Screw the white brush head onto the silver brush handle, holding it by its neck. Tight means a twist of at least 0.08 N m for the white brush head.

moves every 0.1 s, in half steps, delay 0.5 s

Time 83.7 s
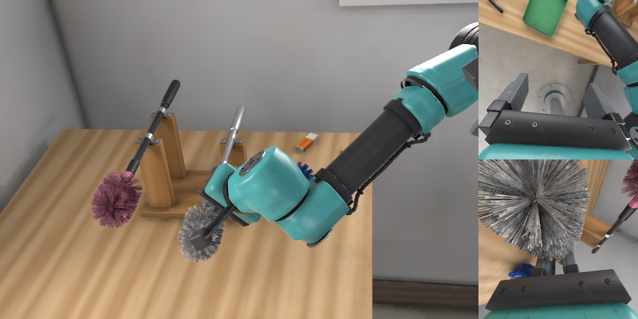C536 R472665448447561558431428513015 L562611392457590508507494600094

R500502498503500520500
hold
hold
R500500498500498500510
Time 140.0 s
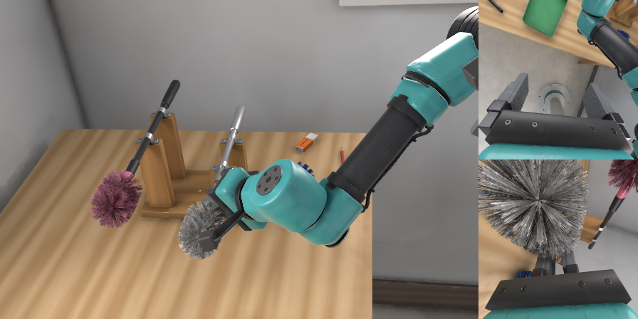C536 R472665448437549560445417510015 L562611392457590508507494600094

R500500502501502514500
hold
R499500502500500502500
hold
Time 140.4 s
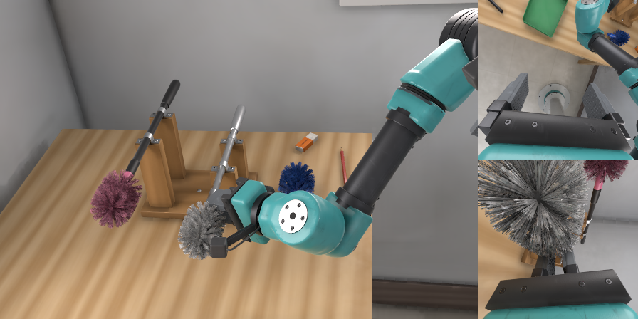C536 R472666448424523561474404504015 L562611392457590508507494600094

hold
R499500502500502500510
R499498502500502498500
R499498502499500488500
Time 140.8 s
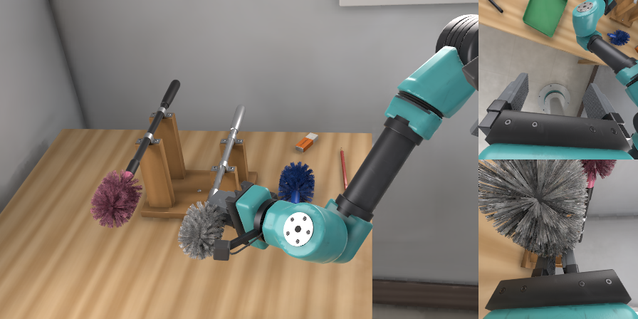C536 R473666448423516562482402503015 L563611392457590508507494600094

R500498500497500478500
R500498500492500461500
R500498500489500449500
R500496498491500457500
